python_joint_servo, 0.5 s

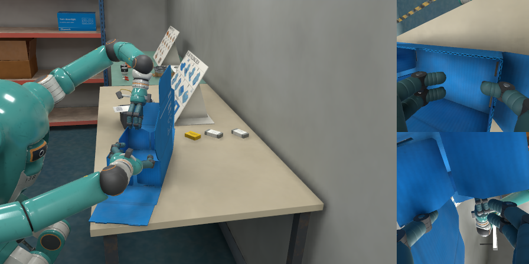R joints 68 78 -28 106 -27 51 32, 512 -114 107, 3 99 -16, -97 7 24, 72, tips 0 -45 145, 12 44 146, -12 44 146. L joints 147 75 -95 109 -51 69 147, 471 88 103, -7 -39 -92, 2 92 -39, 44, tips 0 32 130, 12 -29 130, -12 -30 131. Torso joints 278. Base. Camera 725 -1102 591, -2 93 -38, 100 4 3
right.servo_j([1.189, 1.365, -0.480, 1.845, -0.473, 0.888, 0.557])
right.gripper.move(0.072)
right.move_thumb(0.000, -0.045, 0.145)
right.move_index(0.012, 0.044, 0.146)
right.move_middle(-0.012, 0.044, 0.146)
left.servo_j([2.561, 1.309, -1.663, 1.904, -0.888, 1.210, 2.568])
left.gripper.move(0.044)
left.move_thumb(0.000, 0.032, 0.130)
left.move_index(0.012, -0.029, 0.130)
left.move_middle(-0.012, -0.030, 0.131)
torso.move(0.278)
base.move(0.000, 0.000, 0.000)

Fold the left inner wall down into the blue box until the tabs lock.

right.servo_j([1.153, 1.333, -0.456, 1.832, -0.507, 0.907, 0.435])
right.gripper.move(0.079)
right.move_thumb(0.000, -0.052, 0.145)
right.move_middle(-0.012, 0.044, 0.147)
left.servo_j([2.595, 1.385, -1.599, 1.764, -0.813, 1.363, 2.453])
left.gripper.move(0.045)
left.move_thumb(0.000, 0.031, 0.129)
left.move_index(0.012, -0.030, 0.131)
